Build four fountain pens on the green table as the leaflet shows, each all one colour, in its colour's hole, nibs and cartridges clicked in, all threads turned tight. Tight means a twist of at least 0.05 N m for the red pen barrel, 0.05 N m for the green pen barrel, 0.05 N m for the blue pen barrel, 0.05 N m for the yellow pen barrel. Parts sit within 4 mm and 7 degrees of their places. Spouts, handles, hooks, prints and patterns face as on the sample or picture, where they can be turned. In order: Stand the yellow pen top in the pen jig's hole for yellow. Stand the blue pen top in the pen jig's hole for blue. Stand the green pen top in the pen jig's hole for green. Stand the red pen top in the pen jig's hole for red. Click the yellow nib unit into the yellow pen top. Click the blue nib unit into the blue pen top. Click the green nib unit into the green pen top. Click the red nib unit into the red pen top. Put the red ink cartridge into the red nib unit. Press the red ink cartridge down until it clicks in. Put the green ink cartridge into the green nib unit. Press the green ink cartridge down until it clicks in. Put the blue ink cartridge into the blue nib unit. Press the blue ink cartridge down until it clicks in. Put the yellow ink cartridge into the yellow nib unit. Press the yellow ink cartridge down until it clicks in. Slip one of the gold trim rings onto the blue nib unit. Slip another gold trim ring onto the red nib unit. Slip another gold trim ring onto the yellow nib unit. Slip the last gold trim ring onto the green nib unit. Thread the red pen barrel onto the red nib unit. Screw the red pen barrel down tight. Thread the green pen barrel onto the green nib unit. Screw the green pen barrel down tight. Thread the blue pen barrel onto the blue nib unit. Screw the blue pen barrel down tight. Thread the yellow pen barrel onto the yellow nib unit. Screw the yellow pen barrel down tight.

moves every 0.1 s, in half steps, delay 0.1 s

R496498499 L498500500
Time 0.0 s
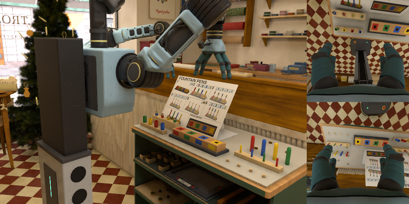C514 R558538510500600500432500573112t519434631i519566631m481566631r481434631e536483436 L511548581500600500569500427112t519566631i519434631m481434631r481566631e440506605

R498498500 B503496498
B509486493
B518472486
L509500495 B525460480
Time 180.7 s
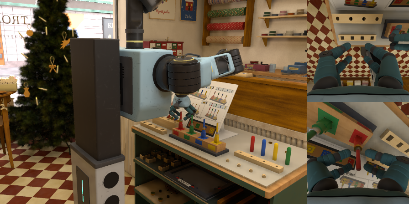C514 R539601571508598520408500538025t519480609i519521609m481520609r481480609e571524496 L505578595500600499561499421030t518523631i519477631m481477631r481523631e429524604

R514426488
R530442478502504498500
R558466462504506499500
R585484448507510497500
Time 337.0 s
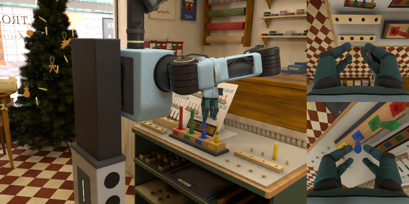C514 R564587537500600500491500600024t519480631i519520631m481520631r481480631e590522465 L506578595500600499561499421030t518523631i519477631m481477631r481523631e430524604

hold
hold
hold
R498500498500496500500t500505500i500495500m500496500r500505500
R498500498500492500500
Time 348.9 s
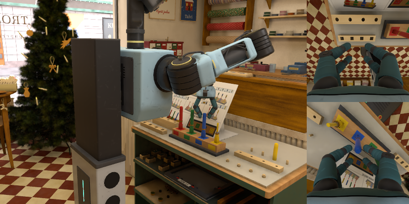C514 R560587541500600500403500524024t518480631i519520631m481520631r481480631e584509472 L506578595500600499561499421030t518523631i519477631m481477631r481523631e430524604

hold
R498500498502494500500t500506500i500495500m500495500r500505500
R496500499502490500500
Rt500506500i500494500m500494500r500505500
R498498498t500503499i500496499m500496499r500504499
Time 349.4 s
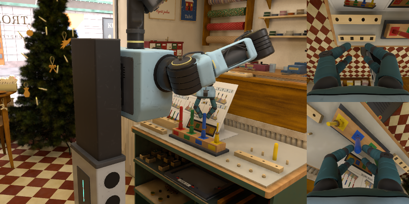C514 R560588541500600500402500520014t518485631i519516631m481515631r481485631e584510472 L506578595500600499561499421030t518523631i519477631m481477631r481523631e430524604

Rt500509496i500486495m500487495r500513495
R501498496500504500500t500515493i500477489m500478489r500522489
R503500496500526500500t500516492i500475487m500478488r500522488
R507500495500550500500t500515493i500476488m500485492r500515492
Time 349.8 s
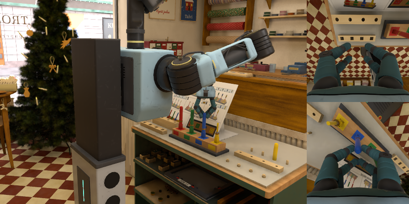C514 R560587541500600500403500523010t518488630i519513631m481505628r481494627e584510472 L506578595500600499561499421030t518523631i519477631m481477631r481523631e430524604

R509500493500564500500t500514494i500477489m500486493r500513493
R511498492500568500500t500515494i500476488m500486492r500514493
R509498491500566500500m500485492
R507498491500562500500
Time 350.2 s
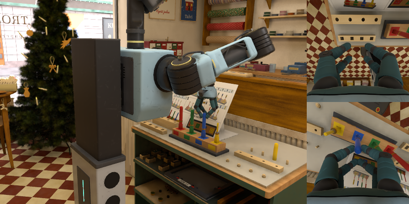C514 R562588540500600500418500557009t518488630i519513631m481505628r481494627e584508471 L506578595500600499561499421030t518523631i519477631m481477631r481523631e430524604

R505498493500544500500t501513494i500478489m500487493r500513493
Rt501512495i500481491m500490495r500510495
Rt501510496i500482492m500492496r500509496
Ri500484493m500493497r500508497
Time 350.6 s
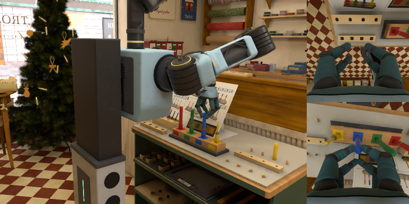C514 R563588540500600500430500572010t518488630i519514631m481505628r481494628e584507470 L506578595500600499561499421030t518523631i519477631m481477631r481523631e430524604

Rt501509496r500507497
Rt501509497i500485494m500494497r500506497
R498500498500498500500t500504499i500492498m500497499r500503499
R498500498500494500500t500501500i500501500m500499500r500500499
R498500498500492500500t500498500i500502500m500502500r500498500
Rt500496500i500504500m500504500r500496500
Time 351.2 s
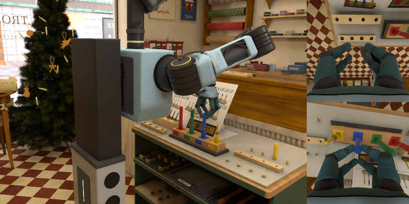C514 R562587540500600500429500570013t518486631i519516631m481507629r481492628e584508470 L506578595500600499561499421030t518523631i519477631m481477631r481523631e430524604

R498492498t500490500i500509500m500512501r500489502e496492501
R498480498t500490500i500509500m500514502r500487502
R501464496500498500500t501494500i500506500m500512502r500488502
R505450495500492500500m500508501r500492501
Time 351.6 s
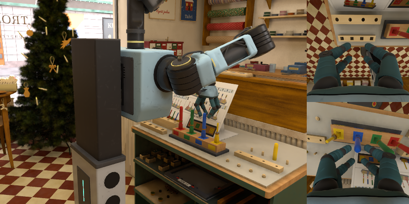C514 R562585540500600500428500569031t518476631i519524631m481519630r481481630e583506470 L506578595500600499561499421030t518523631i519477631m481477631r481523631e430524604

R516450490500478500500r500495501
R529464484502456500500
R546482475500428500500m500502501
R562494465500402500500
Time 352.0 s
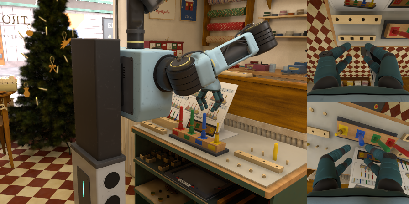C514 R566578538500600501414500552032t519476631i519524631m481523631r481477631e585505465 L506578595500600499561499421030t518523631i519477631m481477631r481523631e430524604

R571498456500384500500
R578498451500376498500
R579500445500372498500
R580498441500370498500e515522438
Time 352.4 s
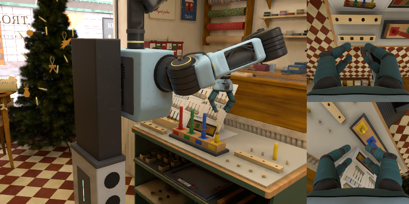C514 R579578531500600501401500485032t519476631i519524631m481524631r481477631e589510455 L506578595500600499561499421030t518523631i519477631m481477631r481523631e430525604

R580500437500368498500e511520437
R582500436498368498500
R587500432500368498500
R589498430500368498500
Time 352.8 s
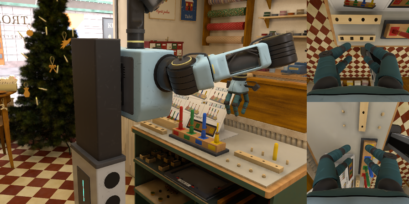C514 R593578520500600501439500421032t519476631i519524631m481524631r481477631e591514444 L506578595500600499561499421030t518523631i519477631m481477631r481523631e430524604

R594500427500368498500
R596500425498368498500
R596506429498372498500e496518457
R593516433498380498500e497516467
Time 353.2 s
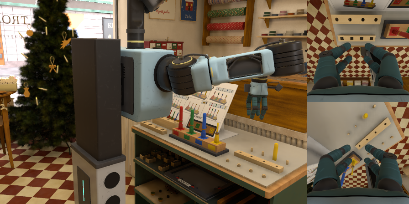C514 R607578510500600501501501400032t519476631i519524631m481524631r481477631e591518436 L506578595500600499561499421030t518523631i519477631m481477631r481523631e430524604

R581536443500398498500
R563562457500422498500
R541584472500448498500
R520598485500472498500
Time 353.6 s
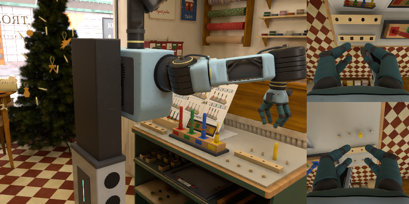C514 R622587500500600500557500418032t519476631i519524631m481524631r481477631e591523431 L506578595500600499561499421030t518523631i519477631m481477631r481523631e430524604

R507588495
R500564498500496498500
R498538500
R498520498
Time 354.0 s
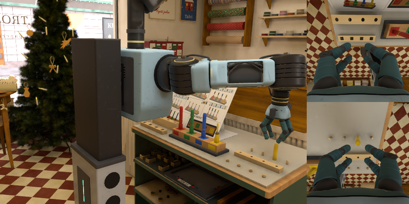C514 R623600500500600500561500421032t519476631i519524631m481524631r481477631e591527432 L506578595500600499561499421030t518523631i519477631m481477631r481523631e430524604

R498510500
hold
R498502500
hold
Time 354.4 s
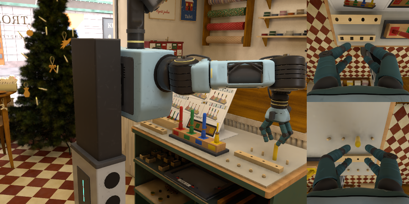C514 R623601500500600500561500421032t519476631i519524631m481524631r481477631e591527432 L506578595500600499561499421030t518523631i519477631m481477631r481523631e430524604

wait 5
R496498499
hold
hold
hold
R498510498
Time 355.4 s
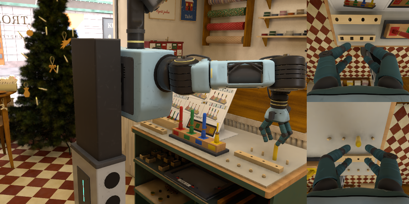C514 R622601500500600500561500421032t519476631i519524631m481524631r481477631e591527432 L506578595500600499561499421030t518523631i519477631m481477631r481523631e430524604

R498520498
R498532498
R500534500500500500500
R498530500
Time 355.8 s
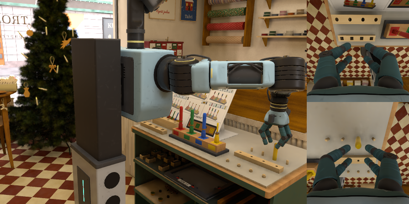C514 R622605500500600500561500421032t519476631i519524631m481524631r481477631e592528432 L506578595500600499561499421030t518523631i519477631m481477631r481523631e430524604

R498524500
hold
hold
R498500498
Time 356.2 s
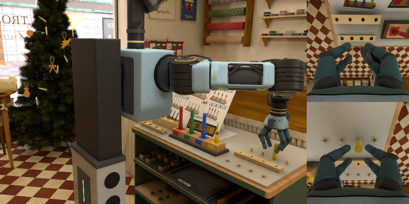C514 R622609500500600500561500421032t519476631i519524631m481524631r481477631e592530433 L506578595500600499561499421030t518523631i519477631m481477631r481523631e430524604

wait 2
Rt500510500i500494500m500494500r500510500
R498496500
R498498500t500505500m500494500r500505500
Rt500503500i500494500m500494500r500504500
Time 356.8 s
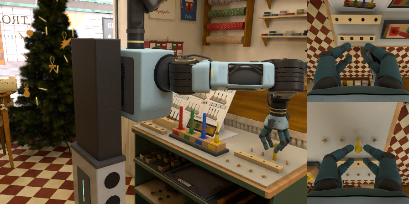C514 R622609500500600500561500421018t519485631i519519631m481519631r481484631e592530433 L506578595500600499561499421030t518523631i519477631m481477631r481523631e430524604

Rt500501500i500498500m500498500r500501500
Rt500505499i500494498m500494498r500506498
Rt500501500i500499500m500499500r500501500
R498498498t500503499i500494498m500494498r500505498
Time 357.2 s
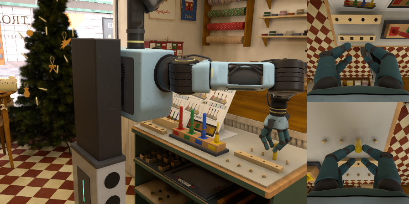C514 R622609500500600500561500421013t519486631i519516631m481515631r481487630e592530433 L506578595500600499561499421030t518523631i519477631m481477631r481523631e430524604

R498486498t500506498i500489496m500491497r500508497
R498470498t500508496i500486494m500488495r500511495
R498440498i500487495e497472493
R498412500t500508497m500494498r500506498
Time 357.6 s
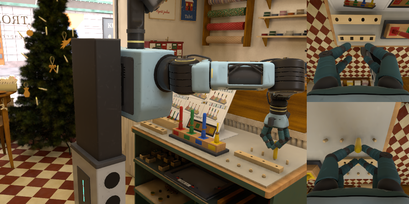C514 R622605500500600500561500421011t519487630i519514630m481507628r481494628e592529432 L506578595500600499561499421030t518523631i519477631m481477631r481523631e430524604

R498390498t500506498i500490496m500497499r500503499
R498380500t500507498i500488496m500495499r500504499
R494376499500492502500t500508497m500495498r500505498
R486378502500480502500
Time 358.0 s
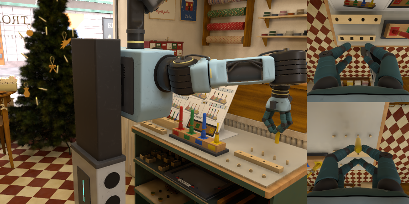C514 R622586500500600501562500421011t519487630i519514631m481507628r481494628e590522430 L506578595500600499561499421030t518523631i519477631m481477631r481523631e430524604

R471392506500456502500r500504498
R454412509498432500500t500506498i500490496m500497499r500503499
R437442515498406500500t500505498m500498499r500502499e496478501
R426468521498386500500t500505499i500491497m500499500r500501500e498486502
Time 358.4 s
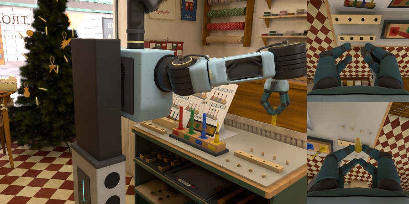C514 R616570501500600500584500446011t519487630i519514631m481507629r481494628e589518429 L506578595500600499561499421030t518523631i519477631m481477631r481523631e430524604

R421486527500374500500t500504499i500492498e500490510
R419496530500368502500m500499500
R418498534500368502500t500504499i500494498m500501500r500499500
R415500538500366502500t500503499i500496498m500502500r500498501
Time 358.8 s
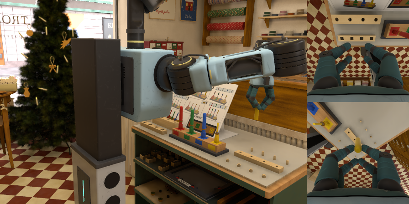C514 R603568506500600500598500518011t519487631i519514631m481508629r481493629e590517431 L506578595500600499561499421030t518523631i519477631m481477631r481523631e430524604

R415500544500366500500t500502499m500503500r500497501
R412500545500368500500i500497499m500503501r500497501e506492543
R412500547500370502500i500497499m500503501r500497501e504488551
R412498547500374502500t500504498i500494498m500498499r500501499
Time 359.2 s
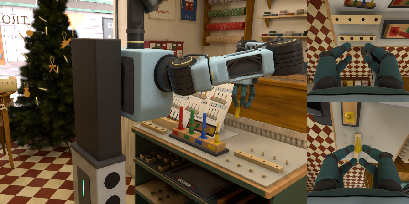C514 R588568514501600500558500582012t519486631i519515631m481511630r481490630e591516438 L506578595500600500561499421030t518523631i519477631m481477631r481523631e430524604

R421500543502390502500t500507497i500489496m500493497r500507497
R436504535502412502500t500508497i500487495m500491496r500509496
R458510522502444502500i500486495
R476514511500470500500i500487495
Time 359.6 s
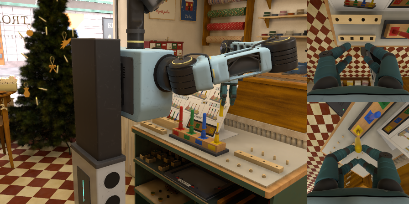C514 R577569521500600500505500600010t519488630i519514631m481507628r481494628e591515446 L506578595500600499561499421030t518523631i519477631m481477631r481523631e430524604

R490514502500488500500t500506498i500489496m500497499r500503499
R496510499t500504500i500493498m500501501r500499501
R498506498t500503499i500495498m500502501r500498501
R498504498502500500500t500503499
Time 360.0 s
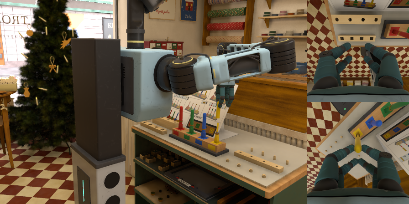C514 R576571522500600500500500600011t519487631i519514631m481508629r481493629e591516447 L506578595500600499561499421030t518523631i519477631m481477631r481523631e430524604

Ri500496499m500502501r500498501
Ri500495498
hold
hold
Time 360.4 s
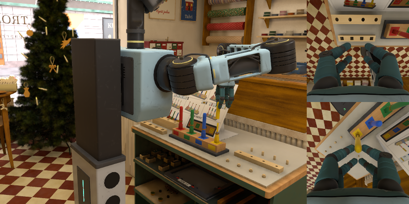C514 R575571522500600500500500600012t519487631i519515631m481509630r481491630e591516447 L506578595500600499561499421030t518523631i519477631m481477631r481523631e430524604

R502510498t500502499i500496498
R504522499t500502500i500496499m500501500r500499500
R502536498
R501546496t500503499i500495499m500500499r500500499
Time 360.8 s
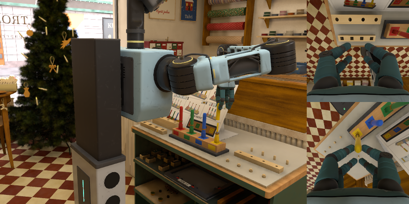C514 R576574522500600500500500600012t519486631i519515631m481510630r481491630e592518447 L506578595500600499561499421030t518523631i519477631m481477631r481523631e430524604

R499556496t500504499m500499500r500501500
R497560495500498500500
R497552495t500503499r500500501
R497538495500508500500t500502499m500501500r500499500
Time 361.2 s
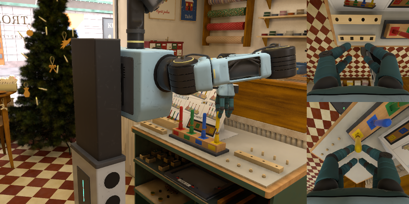C514 R576584522500600500499500600012t519487631i519515631m481509630r481491630e592522447 L506578595500600499561499421030t518523631i519477631m481477631r481523631e430524604

R498520490500550500500i500496499m500502501e501502494
R494508483500596500500r500498501e500494488
R491502476500632500500t500501500i500497499m500502501e498490486
R487502478500646500500e498492486
